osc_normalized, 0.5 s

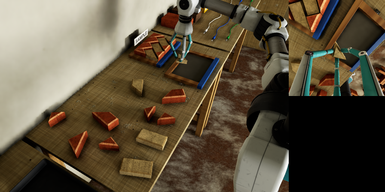R 560 -502 95, 1 0 -100, -99 -17 -1, 27, tips 0 -19 199, 18 11 201, -17 10 201. Base. Camera 110 427 774, 43 -59 -69, -81 -59 0

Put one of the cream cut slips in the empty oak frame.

[-0.284, -0.651, -0.002, 0.004, 0.001, 0.417, 0.86, 0.000, 0.000, 0.000, 0.000, 0.000, 0.000, 0.000, 0.000, 0.000, 0.000, 0.000, 0.000]
